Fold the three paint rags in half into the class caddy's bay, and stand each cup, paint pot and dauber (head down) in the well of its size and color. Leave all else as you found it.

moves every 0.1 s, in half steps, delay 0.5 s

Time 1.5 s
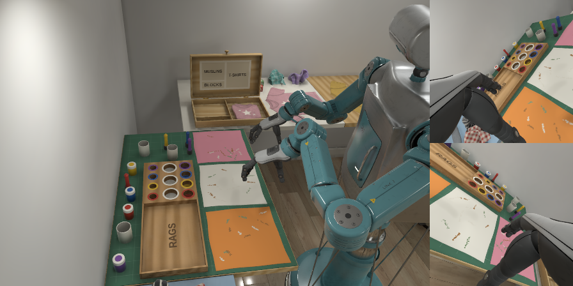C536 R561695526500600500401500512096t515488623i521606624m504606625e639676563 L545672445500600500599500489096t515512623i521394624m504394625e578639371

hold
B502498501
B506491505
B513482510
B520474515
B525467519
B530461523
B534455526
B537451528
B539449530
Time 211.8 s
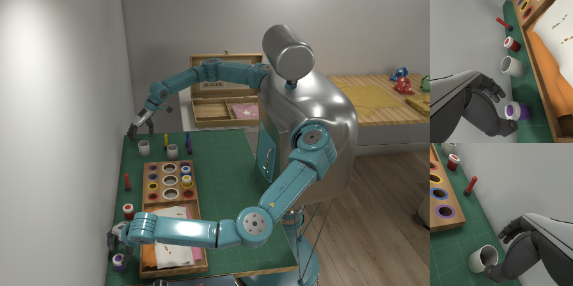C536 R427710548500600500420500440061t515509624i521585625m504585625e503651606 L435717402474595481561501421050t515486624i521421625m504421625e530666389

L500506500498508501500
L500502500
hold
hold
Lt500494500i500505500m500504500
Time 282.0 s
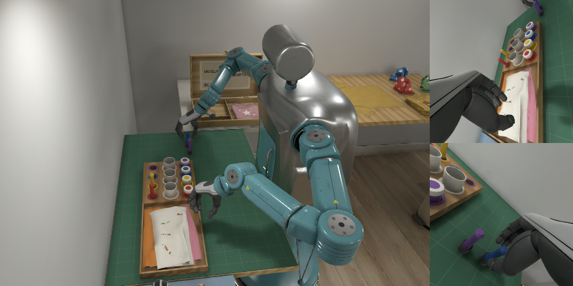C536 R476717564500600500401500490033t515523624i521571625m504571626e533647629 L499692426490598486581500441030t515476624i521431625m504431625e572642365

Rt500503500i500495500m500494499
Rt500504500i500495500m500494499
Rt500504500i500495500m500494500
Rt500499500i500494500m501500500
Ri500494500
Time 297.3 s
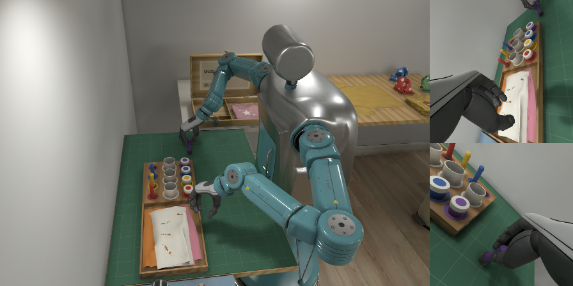C536 R479717551500600500401500485007t516535624i521555626m504559626e523651624 L499692426490598486581500441030t515476624i521431625m504431625e572642365

R456456469500494500500e462486478
R444464462500494500500t499505498m501496498e450490467
R440472459501494502500
R440474459501494502500
R441474456501492502500
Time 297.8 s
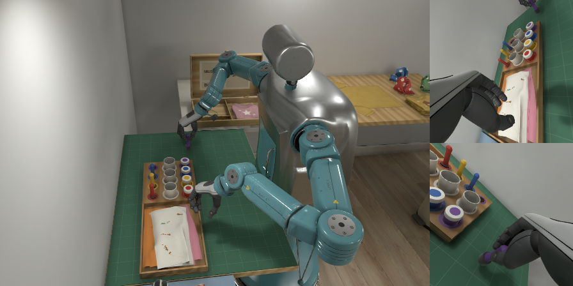C536 R477709550500600500401501484006t516536624i521555626m504559626e523649624 L499692426490598486581500441030t515476624i521431625m504431625e572642365

R443476455501492502500
R443478451501492502500
R450488446501494502500
R455498439501494502500
R460504435501492502500e459498442
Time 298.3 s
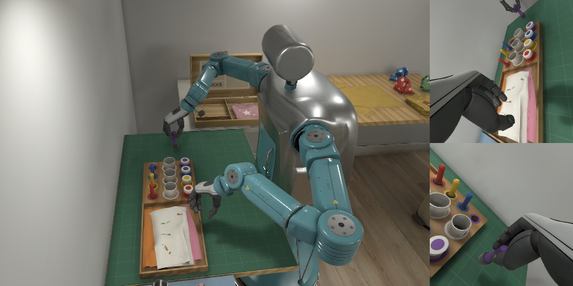C536 R462700540500600501402500479007t515535624i521555626m504558626e511647616 L499692426490598486581500441030t515476624i521431625m504431625e572642365

R465510432501492502500
R474520442501494502500t499507499
R481530458499496503500t499506499
R490538478
R497538493
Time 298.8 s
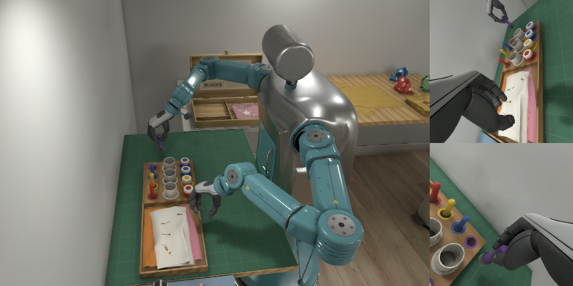C536 R448697526499600502404500472007t515535624i521555626m504558626e499647602 L499692426490598485581500441030t515476624i521431625m504431625e572642365

R499532498
R500522500
R500512500
hold
hold
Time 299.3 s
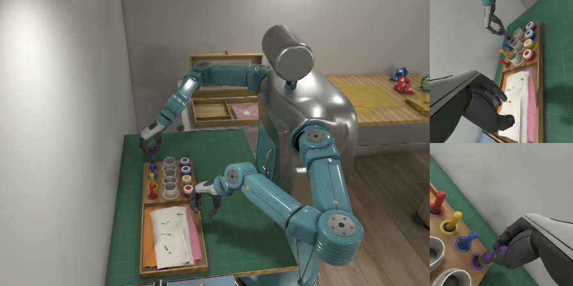C536 R443704514498600502405499468007t515535625i521555626m504559626e492650590 L499692426490598486581500441030t515476624i521431625m504431625e572642365

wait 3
R500500500
R500502500503498501500
hold
R500504500500500500500
R500508500
R500510500
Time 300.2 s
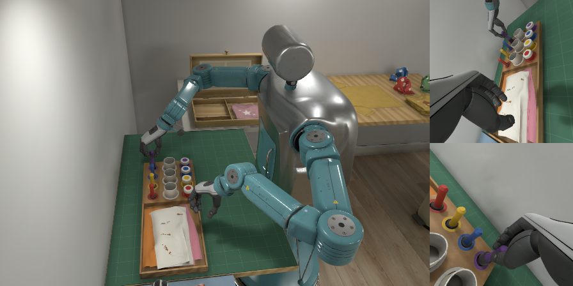C536 R443708514498600502405498468007t515535625i521555626m504559626e493653590 L499692426490598486581500441030t515476624i521431625m504431625e572642365

R500510500
R500510500
R500512500t501506499
R500512500
R500510500
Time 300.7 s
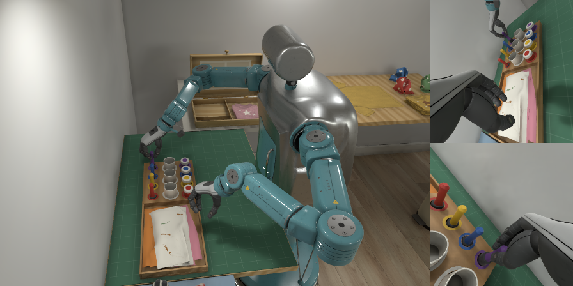C536 R443709514497600503405498468007t515535625i521555626m504559626e493653590 L499692426490598486581500441030t515476624i521431625m504431625e572642365

R500510500
R500508500
R500506500
hold
R500502500
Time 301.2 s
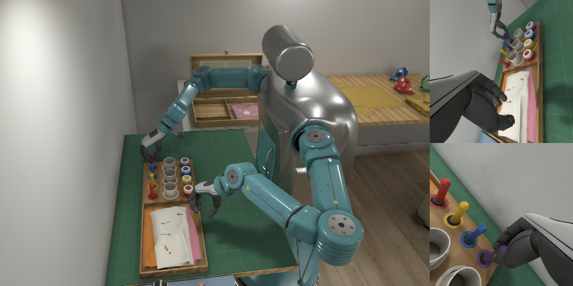C536 R443712514498600503405499468007t515535625i521555626m504558626e493655589 L499692426490598486581500441030t515476624i521431625m504431625e572642365

R500502500
hold
R500502500
hold
hold
R502500499t500503499i500499499m500498499
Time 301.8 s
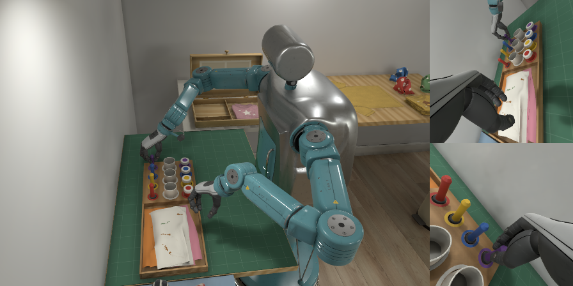C536 R443714514498600503405498468007t515535625i521555626m504558626e493656589 L499692426490598486581500441030t515476624i521431625m504431625e572642365

Rt500499500i500500501m500499500
R500498500i500501500m500501500
Rt500498500i500502500m500502500
Rt500498500i500503499m500503500
Rt500497500i500504500m500503500
Rt500493500i500510500m500508500
Rt500491499i500512500m500510499
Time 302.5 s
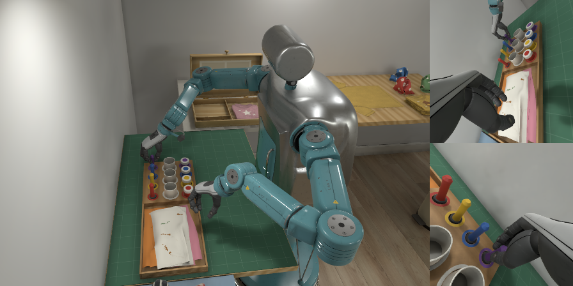C536 R443714514498600503405498468008t515534625i522555626m504559626e493656589 L499692426490598486581500441030t515476624i521431625m504431625e572642365

Rm500507500
Rm500503500
Rt500499500
R500496500t500497500i500504500m500503500 L499500498500498500500t500506500i500494500m500494500
R500488500t500491500i500509500m500509500 L501500497t500512500i500488500m500488500
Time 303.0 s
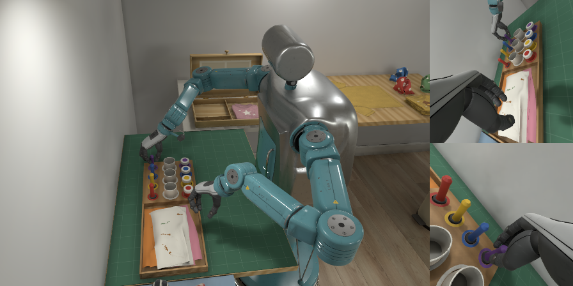C536 R443714514498600503405498468016t515530625i522560626m504563626e493656589 L499692426490598486581500441030t515476624i521431625m504431625e572642365

R499476498t500486500i500514500m500514500 L502502495502496499500t500517500i500484500m500483500
R499464498t500483500i500517500m500517500e496476502 L503502492502494499500t501519500i500482500m500482500
R501454502t500482500i499518500m500518500 L503502488502492499500t501519500i500482500m500482500
R501446506t500481500i499518500m500518500 L504502485502490499500t500519500i500483500m501482500
R502446519t500482498i500514499m500517499 L506502484502488499500t500515499i500488499m501485500
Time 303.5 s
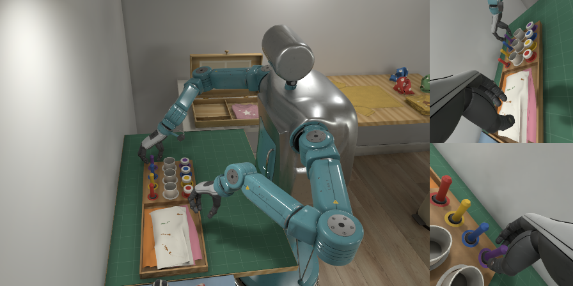C536 R443713514498600503405499468033t515523624i522570625m504571626e493656589 L499692426490598486581500442031t515476624i521430625m504430625e572642365

R506454537t500488498i500510498 L506502484502490499500i500492499
R509468551499500498500 L504502485502490499500i500496499
R509482559 L503502483504488498500
R510490561499500498500m500501500 L503504483504488498500
R511494563499500498500i500501500e534484551 L506504484502488499500
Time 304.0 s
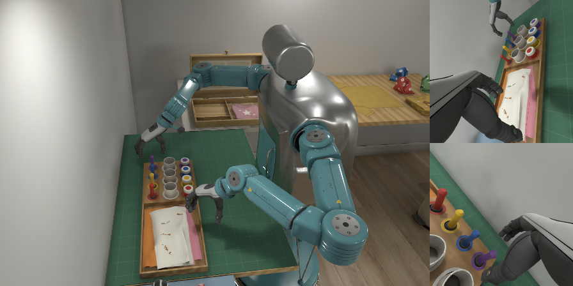C536 R443703515497600502405498468081t515500625i521595626m504595626e493650590 L500693423492599487585500447085t515503624i521403626m504403625e575642365

R511492563499500498500e538486551 L506502484502490499500
R511492563499500498500e538488546 L506502484502490499500
R511492563499500498500e543494547 L505502482502488499500
R511494563499500498500e544494544 L505504482502488499500
R509492559 L504502485502490499500
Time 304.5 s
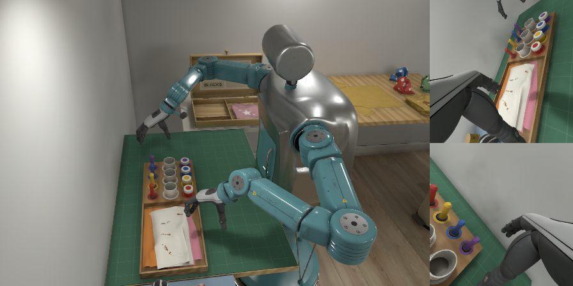C536 R445696527498600502405499468096t515488623i521605624m504606625e499646602 L501693419494599488590500456096t515512623i521395625m504394625e579641364

R508494553499500498500 L505502487504490498500
R507494545 L503502488502492499500
R506496539 L502502490502494499500
R505496531 L501502493502496499500
R504498520499500498500 L502502495502496499500
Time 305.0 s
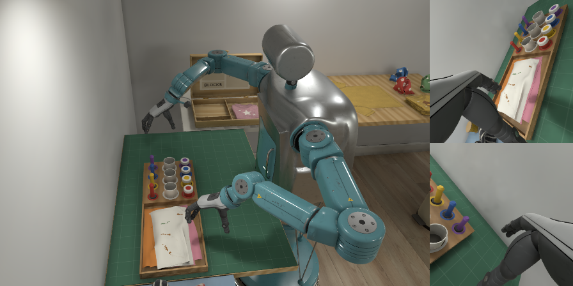C536 R448694544499600501405500468096t515488623i521606624m504606625e509644615 L502694414496599490594500465096t515512623i521396625m505394625e583640364

R503498512
R501500506
L500500500
hold
hold
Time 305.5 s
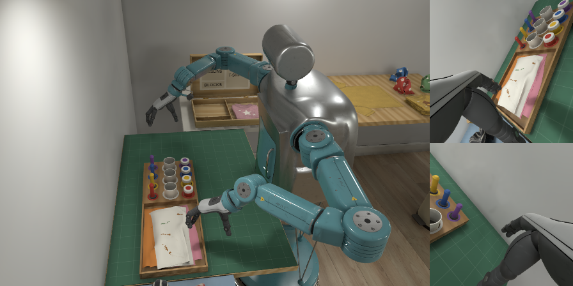C536 R450692556500600500405500468096t515488623i521606624m504606625e518642621 L503694412497600492596500471096t515512623i521396625m505394625e585639365

hold
hold
hold
hold
hold
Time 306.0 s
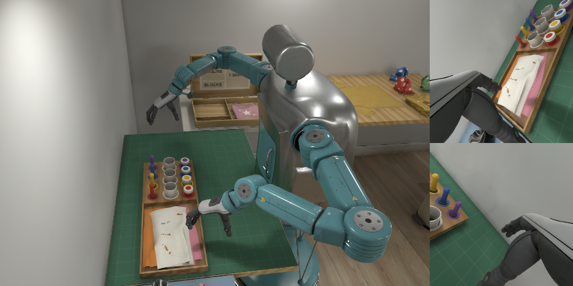C536 R450692557501600500405501468096t515488623i521606624m504606625e519642622 L503695411497600492596500472096t515512623i521396625m505394625e586639365

hold
hold
hold
hold
hold
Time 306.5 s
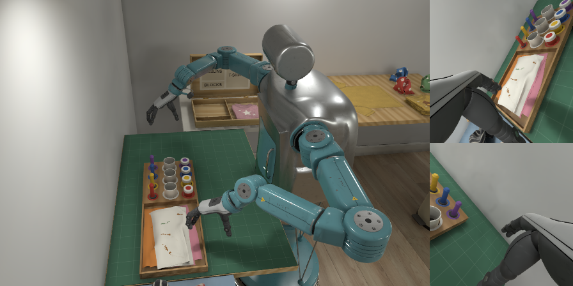C536 R450692557501600500405501468096t515488623i521606624m504606625e519642622 L503695411497600492596500472096t515512623i521396625m505394625e586639365

hold
hold
hold
hold
hold
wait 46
done
